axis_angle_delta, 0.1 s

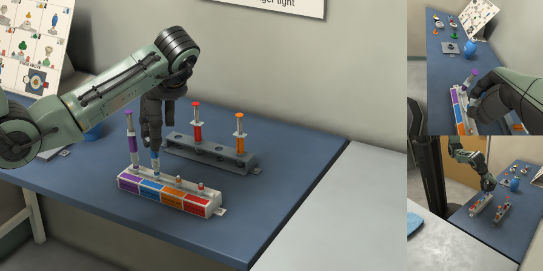R 436 -264 135, -21 5 -98, 88 44 -17, 10, tips 19 40 149, 31 68 150, 8 71 150, -13 48 79. Base. Camera -734 -680 903, 82 21 -52, 22 -97 -5

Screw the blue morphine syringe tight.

position: -0.1 0.1 0.0; rotation: 0.00 0.00 -1.00 2.0; gripper: 0.0; thumb: 0.1 1.2 -0.4; index: -0.2 -0.4 -0.1; middle: -0.1 -0.6 -0.3; ring: 0.0 0.0 -0.4
base: 0.0 0.0 0.0
